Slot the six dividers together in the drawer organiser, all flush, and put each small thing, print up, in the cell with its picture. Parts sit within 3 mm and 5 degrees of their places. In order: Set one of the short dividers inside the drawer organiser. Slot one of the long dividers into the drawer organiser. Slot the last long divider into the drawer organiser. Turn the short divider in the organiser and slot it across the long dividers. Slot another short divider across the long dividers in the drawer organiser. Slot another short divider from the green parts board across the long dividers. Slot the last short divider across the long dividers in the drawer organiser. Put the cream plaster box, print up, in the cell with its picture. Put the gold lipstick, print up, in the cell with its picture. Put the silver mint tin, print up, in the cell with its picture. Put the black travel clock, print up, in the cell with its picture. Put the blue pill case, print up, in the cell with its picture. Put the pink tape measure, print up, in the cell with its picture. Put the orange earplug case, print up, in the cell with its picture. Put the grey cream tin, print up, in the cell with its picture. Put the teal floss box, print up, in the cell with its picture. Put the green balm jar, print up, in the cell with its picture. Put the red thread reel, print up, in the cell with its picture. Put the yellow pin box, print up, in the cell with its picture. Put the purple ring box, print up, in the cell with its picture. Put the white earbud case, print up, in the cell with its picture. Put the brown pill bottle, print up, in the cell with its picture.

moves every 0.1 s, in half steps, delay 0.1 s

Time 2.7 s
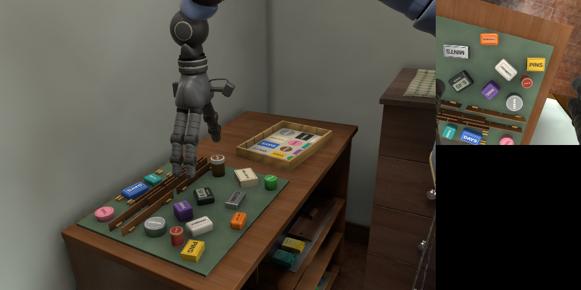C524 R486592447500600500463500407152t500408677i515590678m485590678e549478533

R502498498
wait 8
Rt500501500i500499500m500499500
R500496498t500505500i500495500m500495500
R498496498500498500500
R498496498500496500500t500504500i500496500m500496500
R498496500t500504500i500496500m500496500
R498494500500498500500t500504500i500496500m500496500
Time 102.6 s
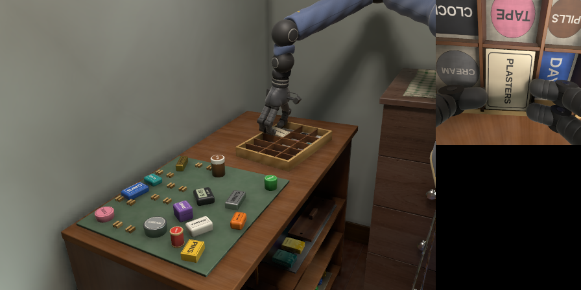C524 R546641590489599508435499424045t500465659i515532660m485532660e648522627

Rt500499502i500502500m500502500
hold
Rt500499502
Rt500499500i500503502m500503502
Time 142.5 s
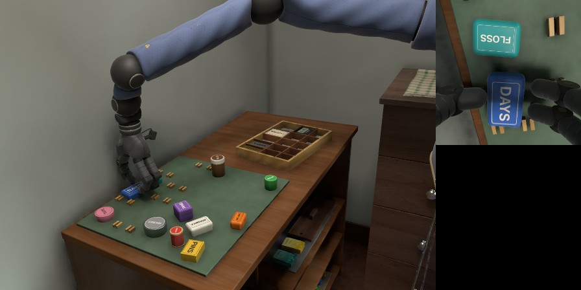C524 R433643502497600501571503430047t500465658i515534660m485534660e534523537

R500480500500500500500e499490492
R500470498
R502464500
R502470502t500499501
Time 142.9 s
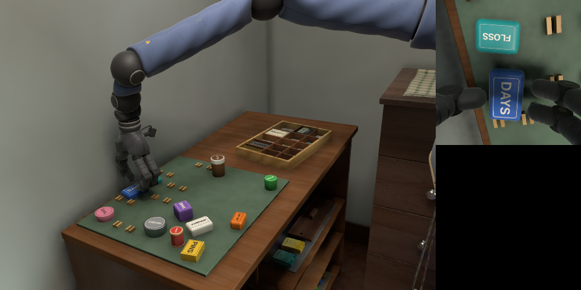C524 R433640501496600502571504430047t500464658i515534660m485534660e534520537

R502476502
R502486502
R502492502
hold
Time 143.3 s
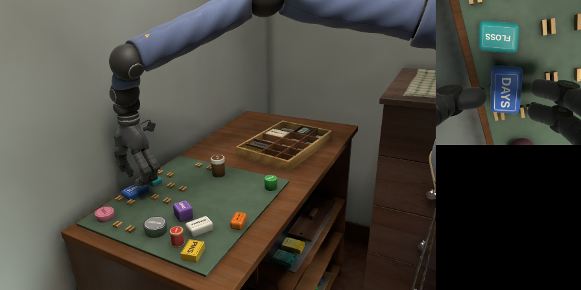C524 R433636502497600501571503430048t500464659i515534660m485534660e535518537

Rt500501500
hold
R500506502498500498500
R501516504497498496500t500500501
R501526506497498496500
R499528506
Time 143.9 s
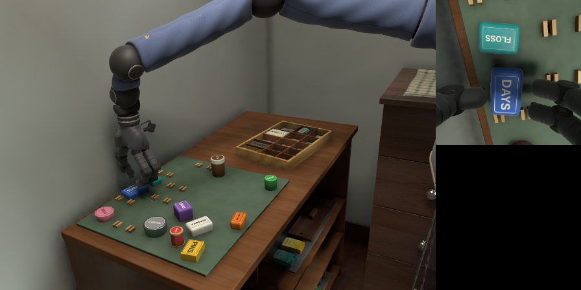C524 R433638502498600501572502430046t500465659i515534660m485534660e535519537

R499526504497500496500
R498518502t500498501
R498510502
Rt500497501
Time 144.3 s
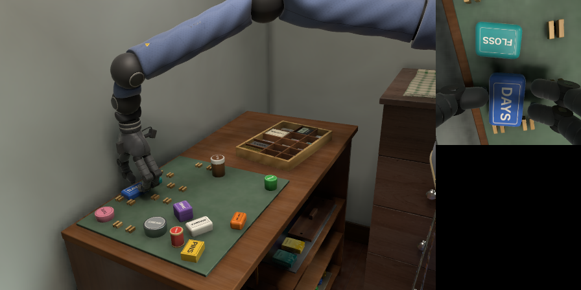C524 R433643503498600501572502430045t500466660i515534660m485534660e534522538

hold
hold
R500490500498500498500
R500480498500500500500
R500470498
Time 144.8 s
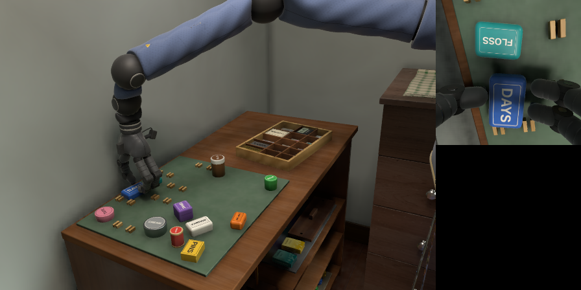C524 R433643503497600501572503430046t500465661i515534660m485534660e534522538

R502466498t500497499
R502470498
R500478498
R500486500
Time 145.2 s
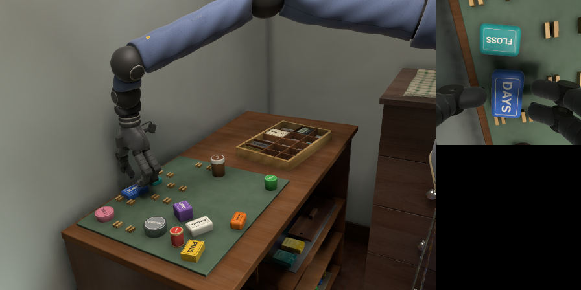C524 R434637502497600501572503430048t500464660i515534660m485534660e535519538

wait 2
Rt500499500
R500498500
R500506500498500498500
R498518502497500496500
